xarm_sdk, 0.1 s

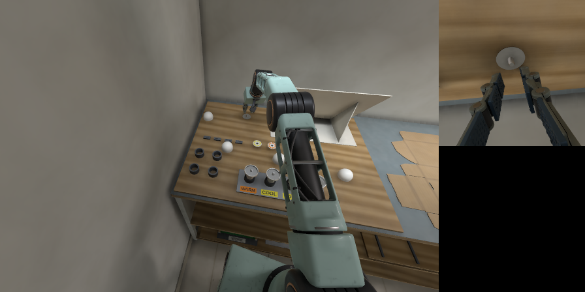R 792 274 66, 40 18 -90, -40 92 1, 28. Base. Camera -7 161 693, 61 22 -77, 34 -94 0
arm.set_servo_cartesian([791.6, 273.9, 65.9, 179.4, 25.9, -156.7])
arm.set_gripper_position(171)
base.move(0.0, 0.0, 0.0)

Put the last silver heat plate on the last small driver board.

arm.set_servo_cartesian([790.9, 275.8, 59.9, 179.4, 25.9, -156.7])
arm.set_gripper_position(121)
base.move(0.0, -0.2, 0.0)
